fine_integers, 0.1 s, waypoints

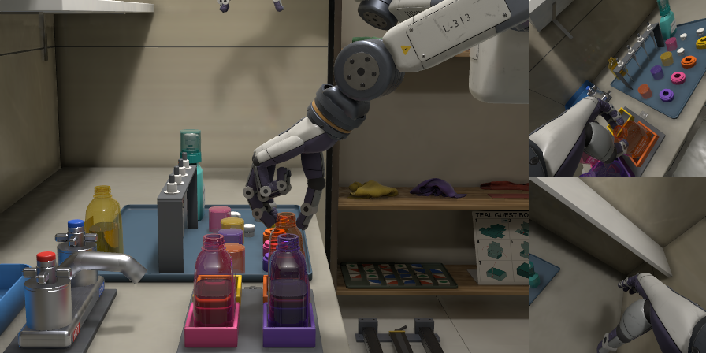R 569 -258 393, 0 0 -100, 100 0 0, 96, tips 15 -12 123, 21 106 124, 4 106 125, -13 107 122, -28 104 102. L 389 462 123, 3 -2 -100, -97 24 -3, 26, tips 14 -26 124, 23 -67 125, 5 -67 125, -10 -42 58, -22 -41 52. Base. Camera 244 1483 377, 16 -97 -19, -99 -17 0
56884,-25818,39343,-22211,-22216,-10,9600,1499,-1203,12307,2109,10564,12424,397,10632,12533,-1252,10667,12163,-2813,10435,10223,38915,46193,12270,-19320,24644,-503,2599,1432,-2590,12393,2342,-6684,12499,546,-6694,12498,-978,-4178,5818,-2201,-4077,5241,0,0,0

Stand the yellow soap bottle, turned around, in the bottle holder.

56846,-25830,39397,-22211,-22219,-14,9600,1492,-1201,12307,2113,10562,12425,393,10631,12533,-1256,10666,12164,-2815,10434,10224,38916,46193,13571,-19284,24661,-485,3625,1510,-2106,12393,2343,-7220,12505,646,-7230,12504,-978,-3878,6218,-2101,-3977,5741,11,-40,-2
